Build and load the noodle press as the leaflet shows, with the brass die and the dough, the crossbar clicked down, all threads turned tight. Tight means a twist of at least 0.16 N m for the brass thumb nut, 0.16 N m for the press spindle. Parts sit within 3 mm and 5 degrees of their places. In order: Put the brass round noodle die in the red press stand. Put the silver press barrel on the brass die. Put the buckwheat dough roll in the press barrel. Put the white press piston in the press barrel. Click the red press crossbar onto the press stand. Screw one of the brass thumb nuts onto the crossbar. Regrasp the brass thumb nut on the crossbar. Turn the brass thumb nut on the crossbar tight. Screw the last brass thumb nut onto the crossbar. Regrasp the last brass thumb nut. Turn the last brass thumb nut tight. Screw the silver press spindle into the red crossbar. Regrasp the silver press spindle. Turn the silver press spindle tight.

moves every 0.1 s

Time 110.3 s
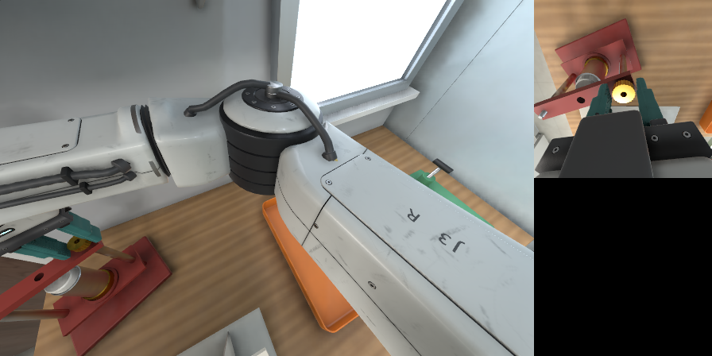C555 R415583273500600500573500568038e500533286 E494554

R501500500500443500500
R501500500500443500500
R500500500500443500500e499498500
R499499500500444500500
R500499499500444500500e499496500
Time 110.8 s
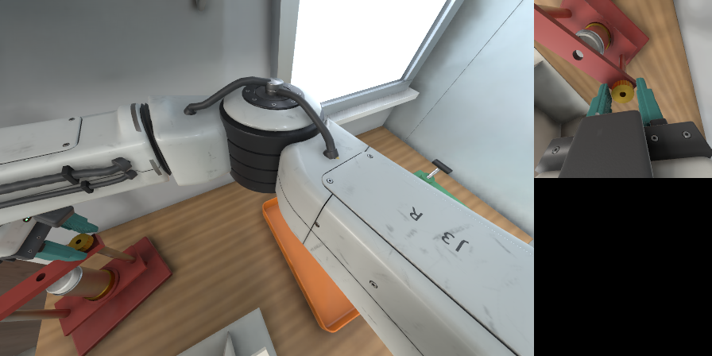C555 R415584273500600500477500597038e500533286 E494554

R500500499500443500500
R500499500500443500500e499496500
R501500500500444500500
R501500500500444500500
R500499500500443500500e500497500
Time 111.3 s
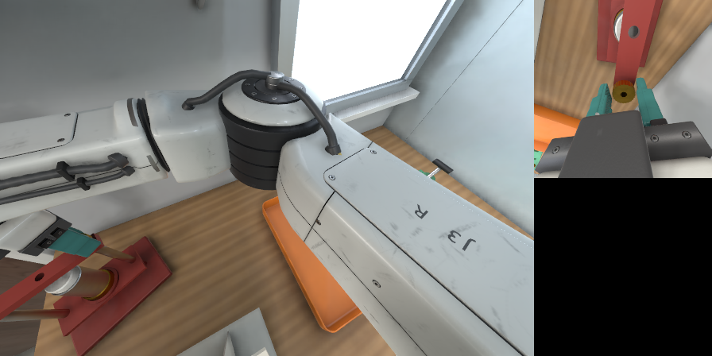C555 R415584273500600500404500529038e500532287 E494554

R500499500500443500500
R500499500500444500500
R500500500500444500500e500499500
R500500500500443500500
R500500500500443500500e500497500
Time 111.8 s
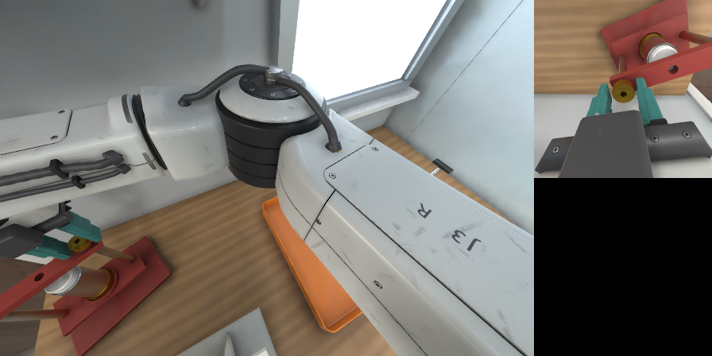C555 R415583273501600500427500431038e500530286 E494554

R500500499500443500500
R500499499500444501500e501498501
R500500500499444500500
R500499500500456500500
R500500499500478500500
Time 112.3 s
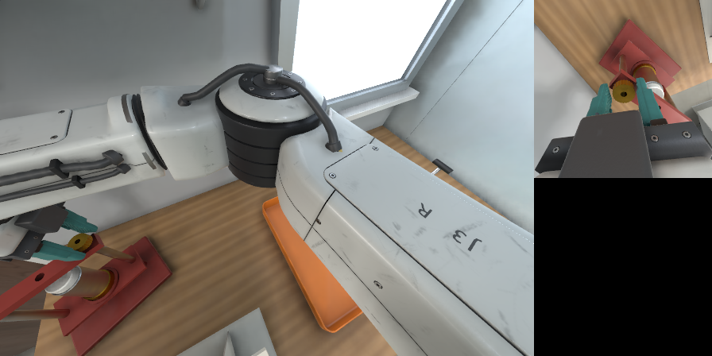C555 R415584273500600500516500401038e500530286 E494554

hold
hold
hold
R500499500500500500481
hold
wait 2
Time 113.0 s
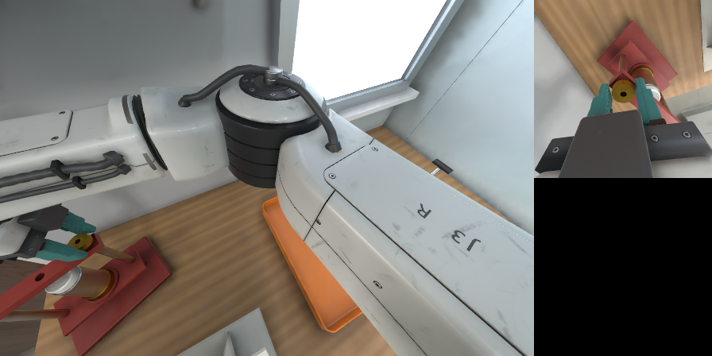C555 R415584273500600500522500402031e500530286 E494554

hold
hold
hold
hold
R501500500500513500500e502497501
R501500500500535500500
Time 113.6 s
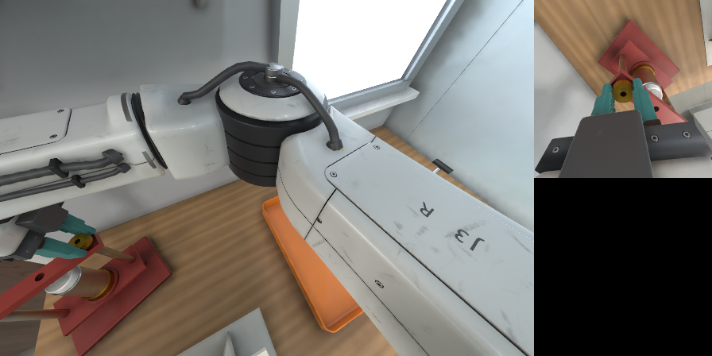C555 R415584273500600500515500401029e500530287 E494554

R501500500500550500500
R500500500500556500500e500500500
R500500500500557500500
R500500500500557500500
R501500500500556500500e499501500
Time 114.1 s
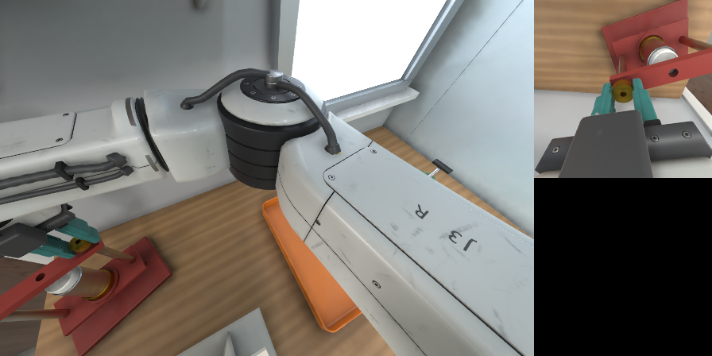C555 R415584273500600500418500442029e500531286 E494554

R501500500500556500500
R500500500500557500500e499498500
R500500500500557500500
R500500500500557500500
R500500500500557500500e500502500
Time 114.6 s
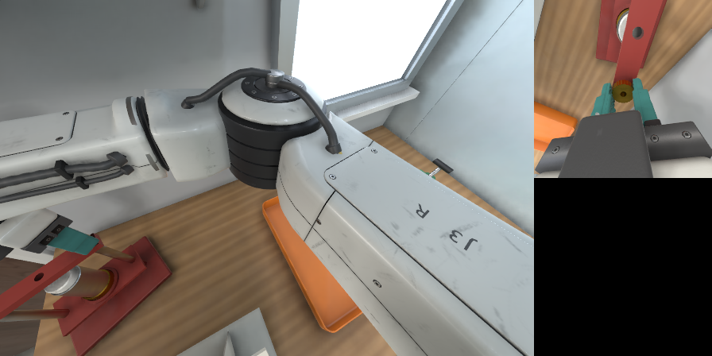C555 R415584273500600500409500542029e500531287 E494554

R500500500500556500500
R500500500500556500500
R500500500500557500500e500501500
R500500500500557500500
R500500500500557500500
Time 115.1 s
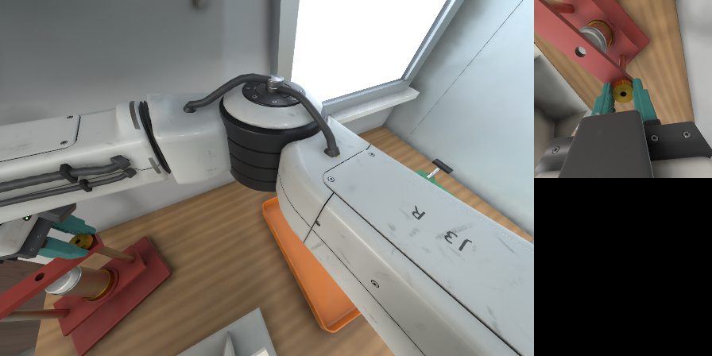C555 R415584273500600500490500600029e500532287 E494554

R500500500500557500500e500501500
R500500500500556500500
R500500500500556500500
R500500500500557500500e498503499
R500500500500557500500
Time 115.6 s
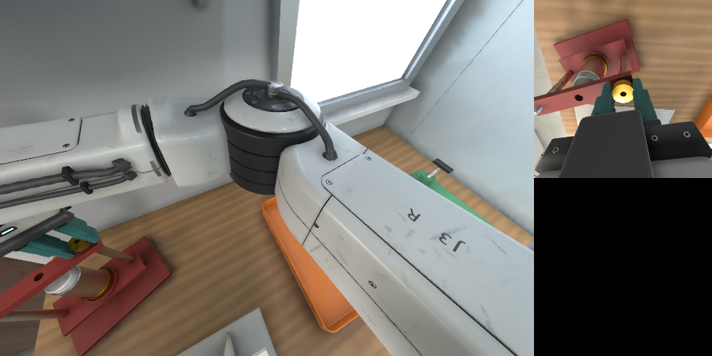C555 R415584273500600500581500558029e500534286 E494554

R500500500500557500500e501501500
R500500500500556500500
R500500500500556500500e501501500
R500500500500557500500
R500500500500557500500
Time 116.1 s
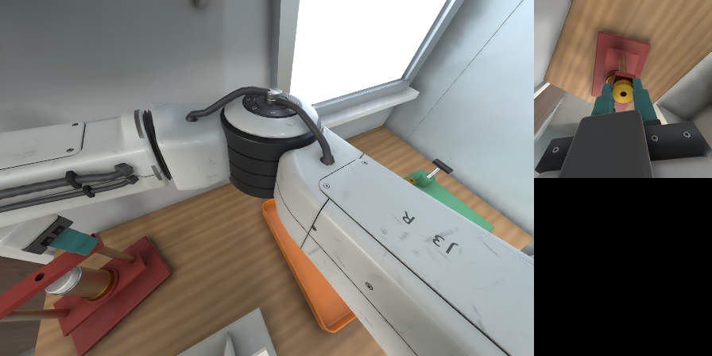C555 R415584273500600500591500459029e500535286 E494554

R500500500500557500500e499504499
R500500500500544500500
R500500500500522500500
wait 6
R500501500
hold
hold
R500501500500500500510
R500501500500500500509
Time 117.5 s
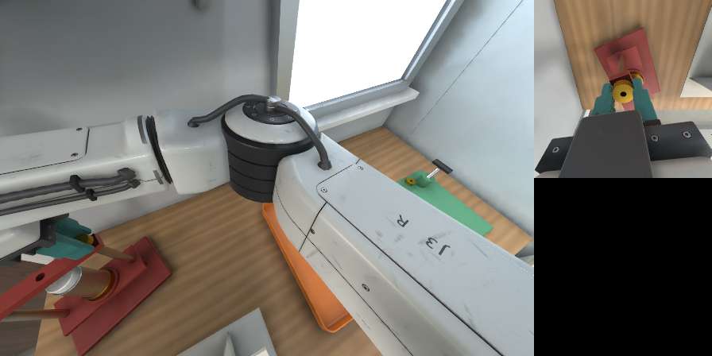C555 R415584273500600500559500419029e500537286 E494554

hold
hold
hold
hold
R501499500500487500500
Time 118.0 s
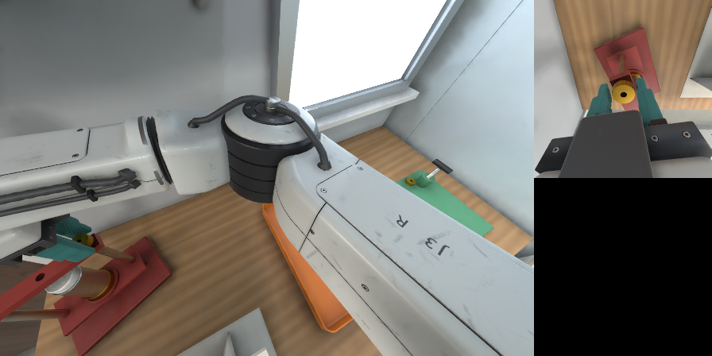C555 R415584273500600500561500421038e500537286 E494554

R501499500500465500500e500496501
R500499500500450500500
R500499500500445500500e501495501
R500500499500443500500
R500500499500443500500e502496501
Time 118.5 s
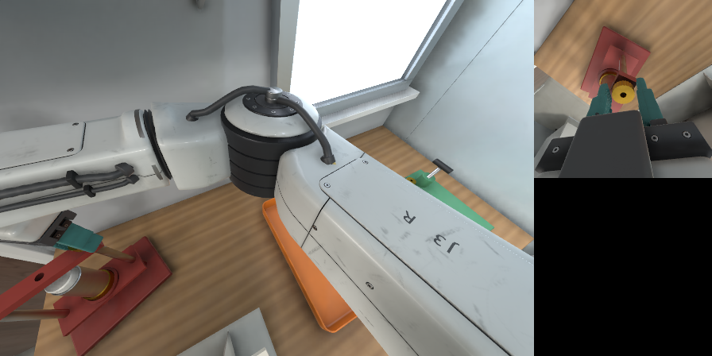C555 R415584273500600500600500502038e500535286 E494554

R500500499499443500500
R500499500500444500500
R500500500500444500500e499497500
R500500500500443500500
R500499500500443500500e499496500
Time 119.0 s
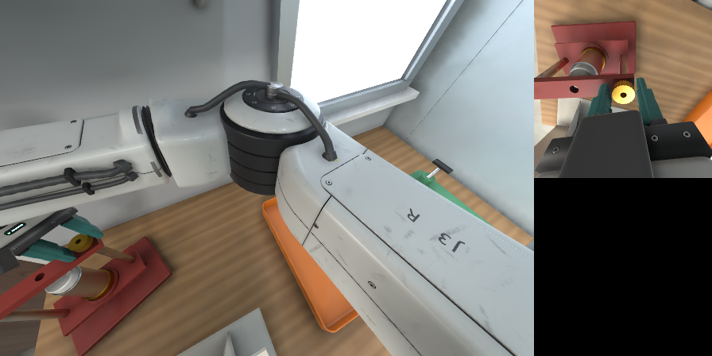C555 R415584273500600500548500588038e500534286 E494554

R500499500500444500500
R500499500500444500500e499496500
R500500500500443500500
R500500500500443500500e499496500
R501500499500443500500
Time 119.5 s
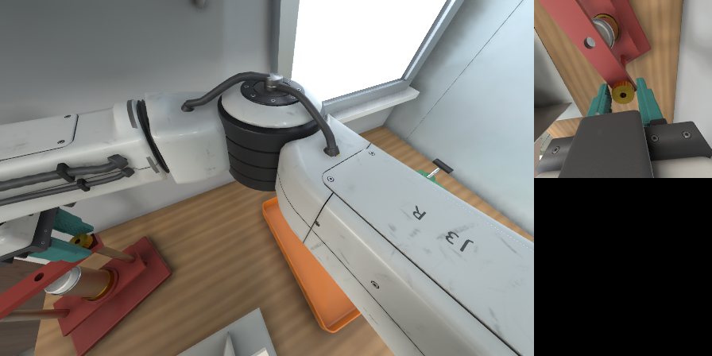C555 R415584273500600500448500585038e500532286 E494554

R501499500500444500500
R500499500500444500500e500497500
R500500500500443500500
R500500500500443500500e500497500
R500500500500444500500
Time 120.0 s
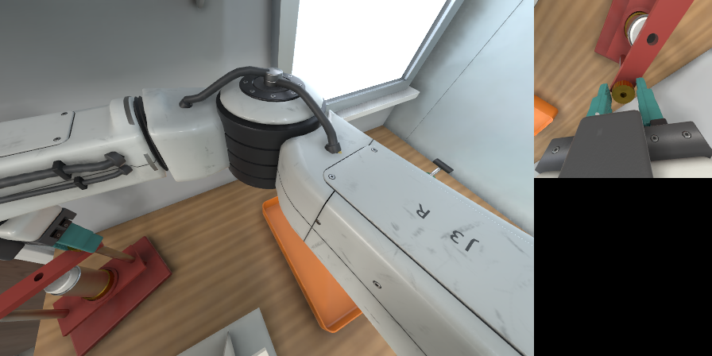C555 R415584273501600500400500498038e500531286 E494554

R500499500500444501500e501496501
R500499499500443501500
R500499500500443500500
R500500499500444500500e500499500
R500500500500444500500
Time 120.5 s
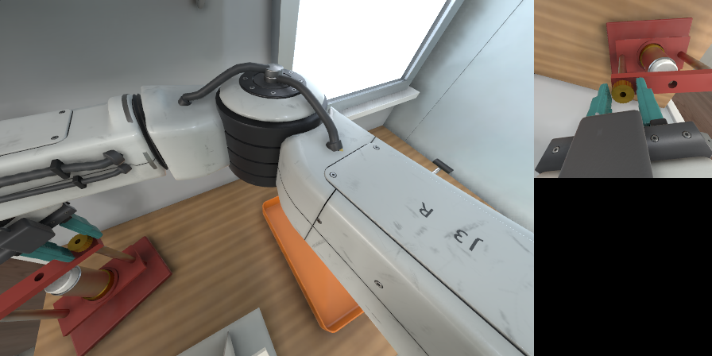C555 R415584273500600500452500412038e500530287 E494554

R501500500500443500500
R500500500500443500500e500499500
R500499500500456500500
R500499500500478500500
hold
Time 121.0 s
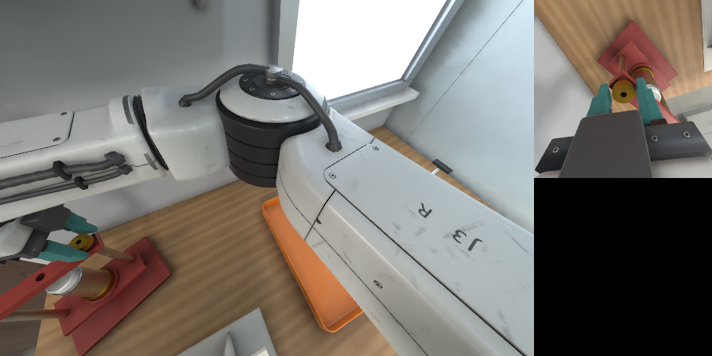C555 R415584273500600500522500402038e500530286 E494554

hold
hold
R500500500500501500481
hold
R501500499500500500500
hold
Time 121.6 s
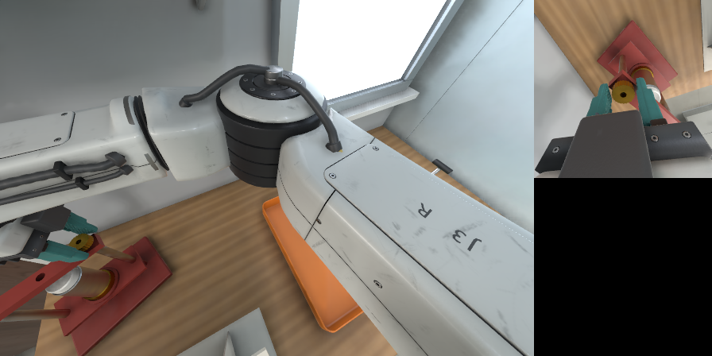C555 R415585273500600500521500402033e500530287 E494554

hold
hold
hold
hold
R500499500500512500500
R500499500500535500500e500500500
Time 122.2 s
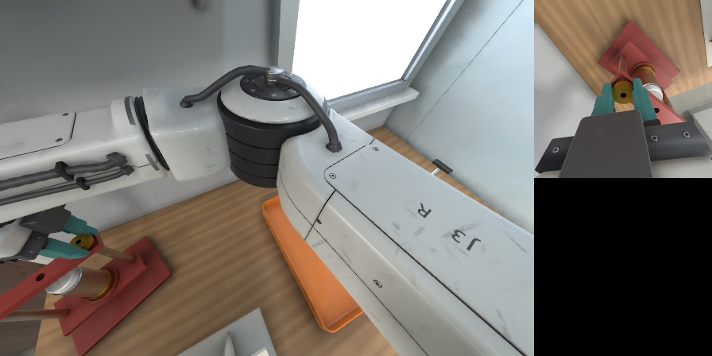C555 R415584273500600500508500400028e500530287 E494554

R500499500500551500500
R500500500500556500500e500500500
R500499500500556500500
R500499500500556500500e500500500
R500499500500557500500
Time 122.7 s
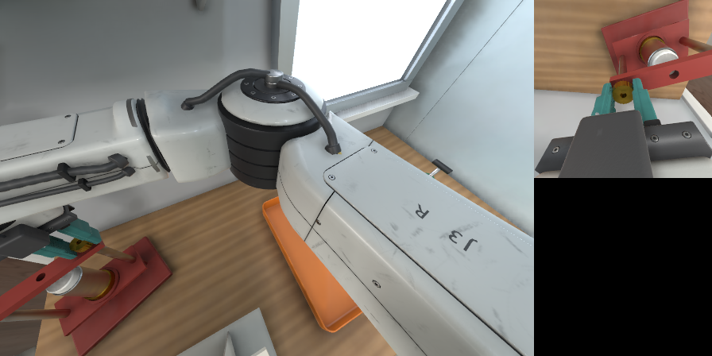C555 R415585273500600500419500442028e500531287 E494554

R500499500500557500500e499499500
R500499500500557500500
R500499500500557500500
R500499500500556500500e500500500
R500499500500556500500
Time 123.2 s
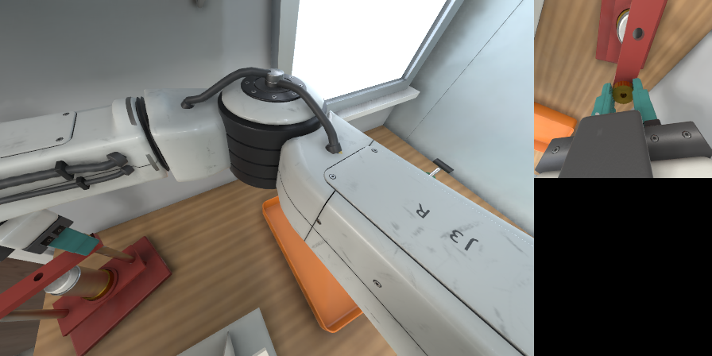C555 R415584273500600500409500541028e500531287 E494554

R500499500500557500500
R500499500500557500500e500501500
R500499500500557499500
R501500500500557499500
R501499500500556500500e499501500
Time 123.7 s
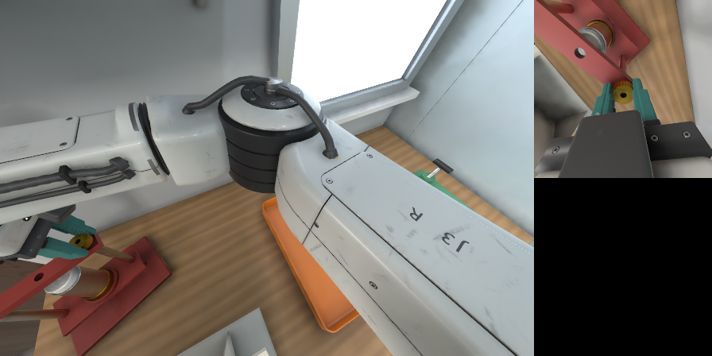C555 R415584273500600500491500600028e500532286 E494554

R501499500500556500500
R500499500500557500500e500500500
R500499500500557500500
R500499500500557500500
R501499500500557500500e500502500
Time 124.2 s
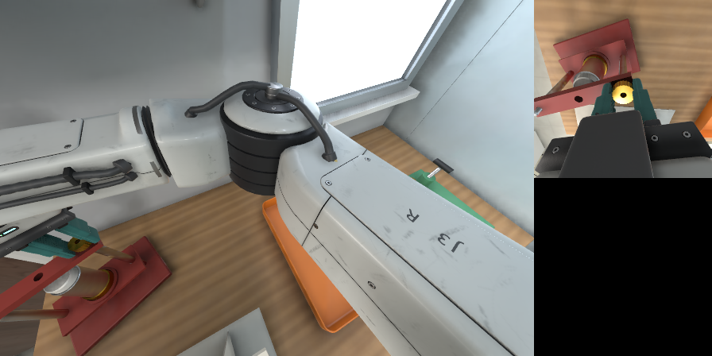C555 R415584273500600500582500558028e500534286 E494554

R501499500500556500500
R500499500500556500500e501501500
R500499499500557500500
R500499499500557500500e498503499
R500499499500556500500
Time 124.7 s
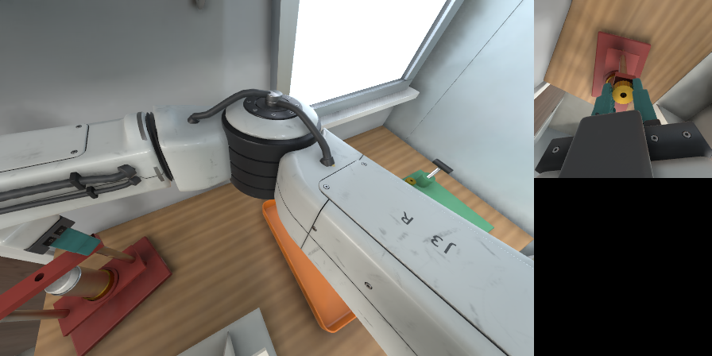C555 R415584273500600500591500459028e500535286 E494554

R500500500500556500500e498503499
R500499500500544500500
R500499500500522500500
R500499500500506500500
R500499500500501500500
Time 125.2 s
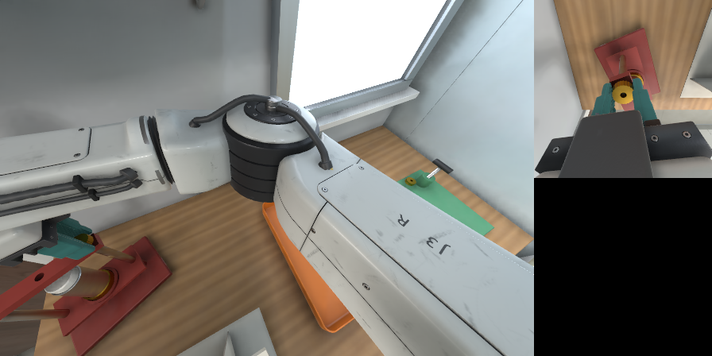C555 R415584273500600500559500420028e500537286 E494554

hold
hold
R500499500500500500510
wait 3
R500500499
hold
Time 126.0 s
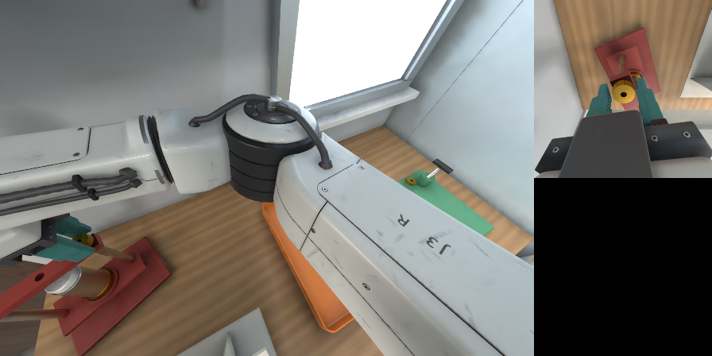C555 R415584273500600500559500420038e500537286 E494554

R500500500500487500500
R501500500500465500500e500496501
R501500500500450500500
R500499500500445500500e501494501
R500500499500443500500
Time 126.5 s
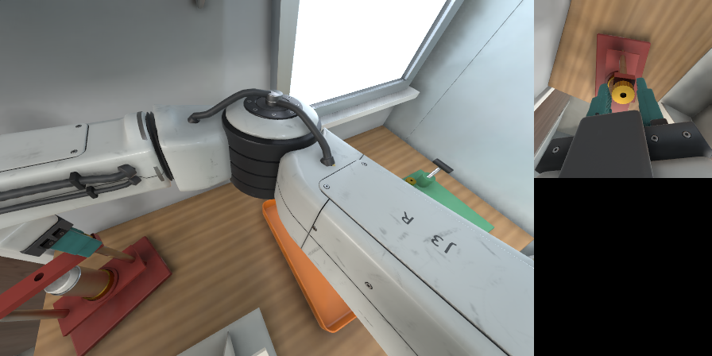C555 R415584273500600500596500471038e500535286 E494554

R500500500500443500500
R500500500500443500500e499497500
R500499500500444500500
R500499499500444500500e499496500
R500500500500443499500
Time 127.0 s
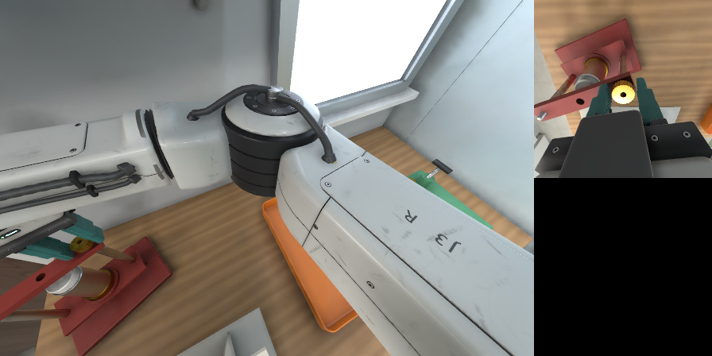C555 R415585273500600500573500568038e500534286 E494554

R500499500500443500500e499496500
R500499500500444500500
R500499500500444500500e502495501
R500500499500443500500
R501500500500443500500
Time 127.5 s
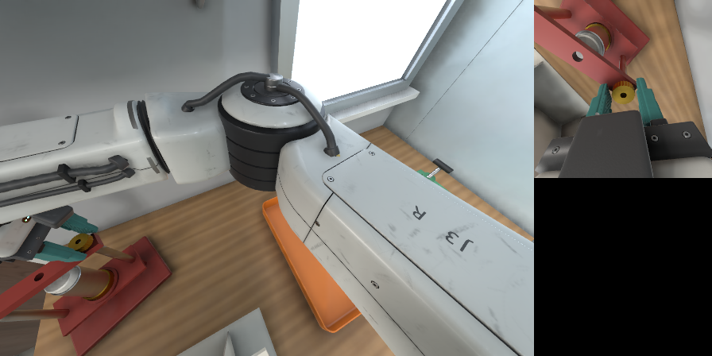C555 R415584273500600500477500597038e500532286 E494554

R500499500500443500500e500498500
R500500500500444500500
R500500500500444500500e500497500
R500500500500443500500
R500499500500443500500e500497500
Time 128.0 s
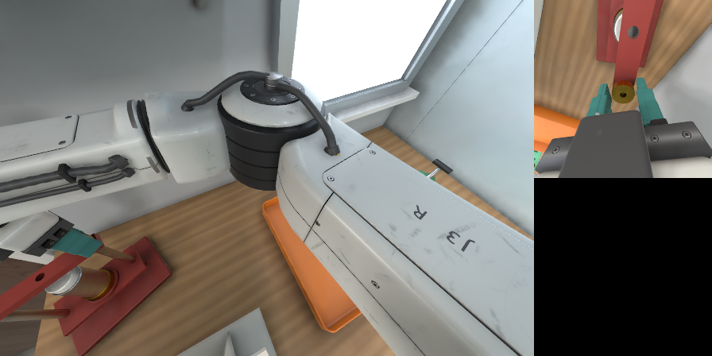C555 R415585273500600500404500529038e500532286 E494554

R500499499500444500500
R500499500500444500500e500497500
R500500500500443500500
R500500500500443501500e501499501
R501500499500444500500
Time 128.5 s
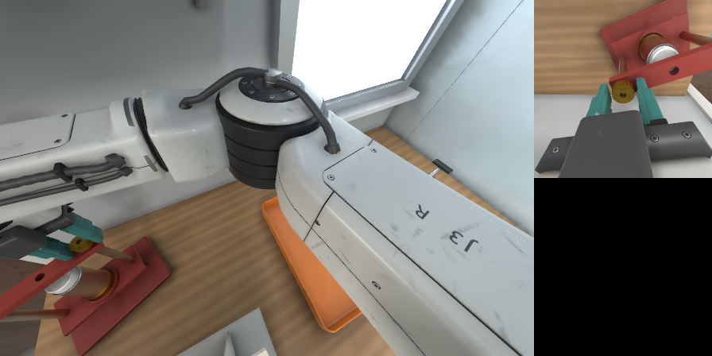C555 R415585273500600500427500431038e500530286 E494554

R501499500500444500500e502497501
R500499499500443500500
R500500500500443500500
R500500500500456500500e500499500
R500500500500478500500
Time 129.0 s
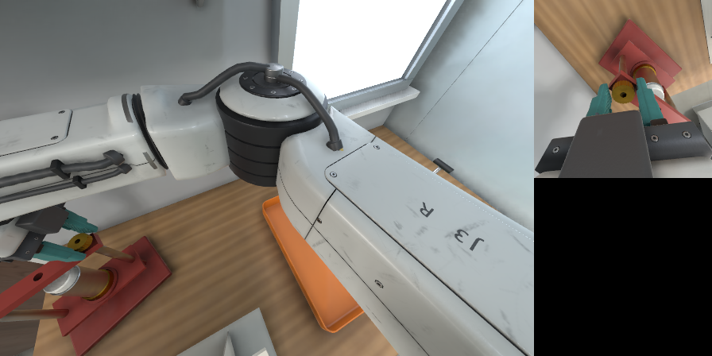C555 R415584273500600500516500401038e500530287 E494554

hold
hold
hold
R500499500500501500481
hold
hold
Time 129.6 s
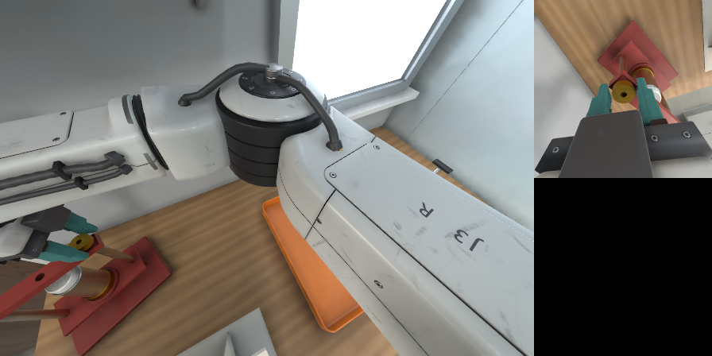C555 R415585273500600500521500402035e500530287 E494554

hold
hold
hold
R501500500500511500500
R501500500500531500500
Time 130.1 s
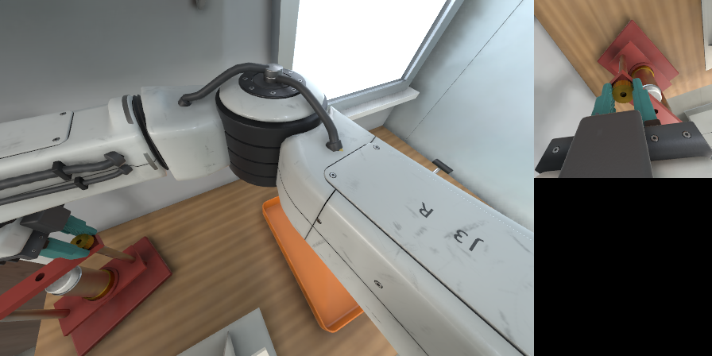C555 R415585273500600500515500401028e500530287 E494554

R500500500500546500500e500499500
R500500500500552500500
R500500500500552500500
R501500500500552500500e500502500
R500500500500552500500
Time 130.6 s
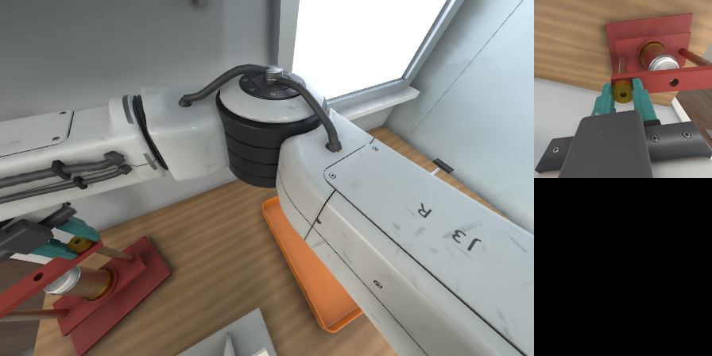C555 R415585273500600500431500427028e500531286 E494554

R500500500500552500500e500500500
R500500500500552500500
R500500500500552500500e500501500
R500500500500552500500
R500500500500552500500e500500500
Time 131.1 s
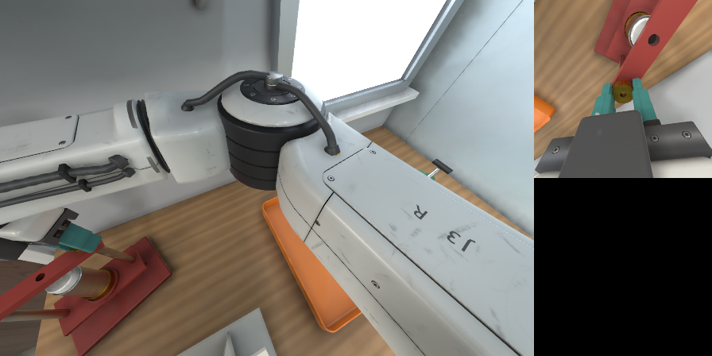C555 R415585273500600500400500505028e500532286 E494554

R500500500500552500500
R500500500500552500500
R500500500500552500500e499499500
R500500500500552500500
R500500500500552500500
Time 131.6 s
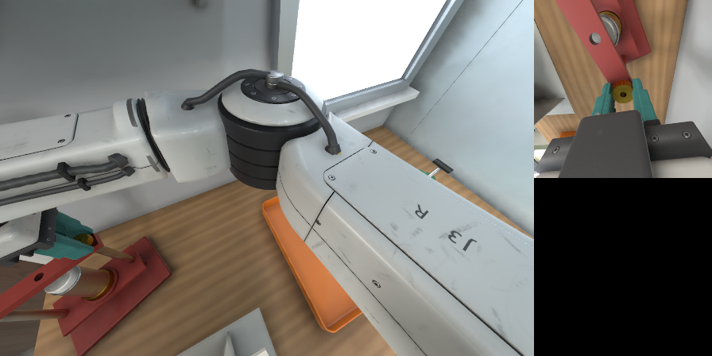C555 R415584273500600500456500590028e500531287 E494554

R500500500500552500500
R500500500500552500500e500501500
R500500500500552500500
R500500500500552500500
R500500500500552500500e500501500
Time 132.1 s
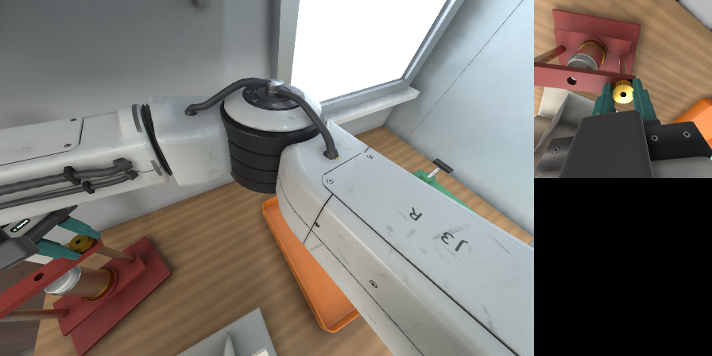C555 R415584273500600500548500588028e500533286 E494554

R500500500500541500500
R500500500500521500500
hold
hold
R500500500500502500518
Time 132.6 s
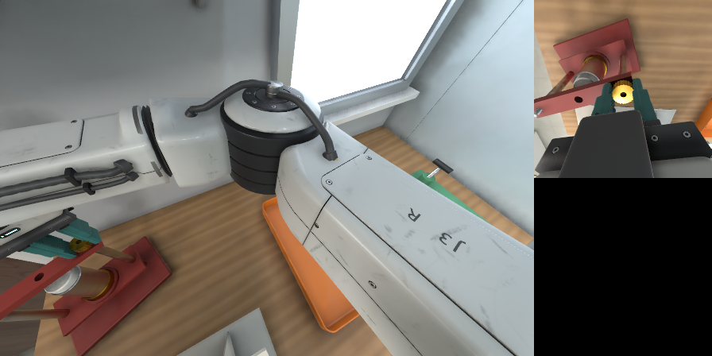C555 R415584273500600500576500565028e500533286 E494554

hold
hold
hold
hold
hold
R500497500
